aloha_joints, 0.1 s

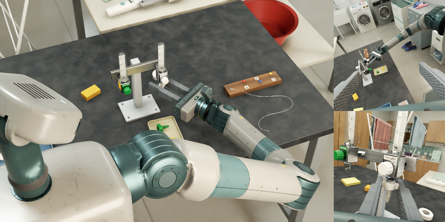R joints -15 56 1 96 -11 25 -116, 600 -481 141, 89 45 0, 45 -89 0, 30. L joints 83 34 -33 106 -54 87 -24, 466 60 585, -21 -83 -52, -95 31 -11, 128. Torso joints 750. Camera -565 27 1329, 63 -29 -72, -43 -90 -1
[1.444, 0.586, -0.569, 1.855, -0.939, 1.524, -0.425, 1.00, -0.253, 0.970, 0.015, 1.668, -0.193, 0.436, -2.033, 0.23, 0.750]

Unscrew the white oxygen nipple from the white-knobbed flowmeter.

[1.443, 0.586, -0.570, 1.850, -0.940, 1.527, -0.429, 1.00, -0.294, 0.709, 0.131, 1.926, -0.278, -0.111, -2.151, 0.00, 0.750]
